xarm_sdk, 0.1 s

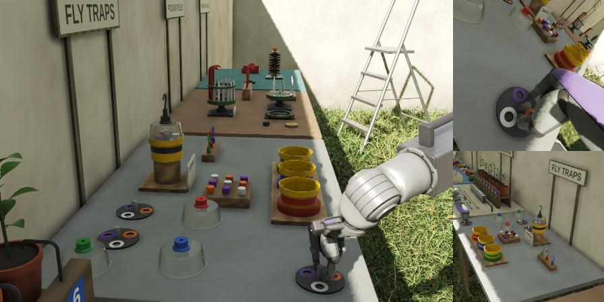R 674 261 26, 0 0 -100, 34 -94 0, 10, tips 15 27 122, 15 68 123, 6 36 86, -9 31 78, -19 32 71. Base. Camera 833 1066 521, 3 -95 -30, -100 -4 0
arm.set_servo_cartesian([673.9, 260.8, 26.3, -180.0, 0.2, 19.9])
arm.set_gripper_position(87)
arm.move_thumb(15.4, 27.4, 122.2)
arm.move_index(15.1, 67.7, 122.9)
arm.move_middle(6.3, 36.2, 86.5)
arm.move_ring(-8.5, 31.2, 78.3)
arm.move_little(-18.5, 32.1, 70.6)
base.move(0.0, 0.0, 0.0)

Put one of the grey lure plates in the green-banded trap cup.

arm.set_servo_cartesian([674.2, 260.9, 23.7, -180.0, 0.2, 19.9])
arm.move_thumb(15.4, 27.6, 122.2)
arm.move_index(15.5, 67.7, 122.8)
arm.move_middle(5.5, 36.6, 87.0)
arm.move_ring(-8.6, 31.3, 77.7)
arm.move_little(-17.4, 32.6, 70.6)
base.move(-0.1, 0.1, 0.0)
